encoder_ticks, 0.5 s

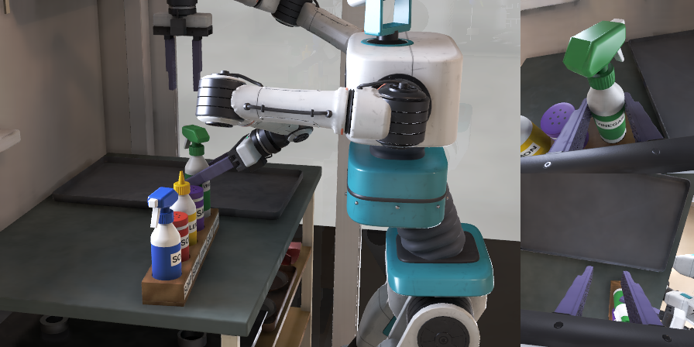R joints 114 35 -92 72 105 -107 134, 528 -237 300, 0 0 -100, -100 9 0, 48. L joints 94 -1 -111 116 31 -96 119, 469 -63 131, 85 -9 -52, -10 -99 0, 52. Torso joints 336. Base. Camera 113 1601 701, 12 -94 -31, -99 -13 0
3343,2444,999,2865,3247,833,3571,48,3115,2038,786,3364,2402,955,3397,52,336,0,0,2048

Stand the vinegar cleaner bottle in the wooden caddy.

3342,2444,999,2865,3246,833,3571,48,3104,2034,774,3358,2390,959,3404,40,337,0,0,2048
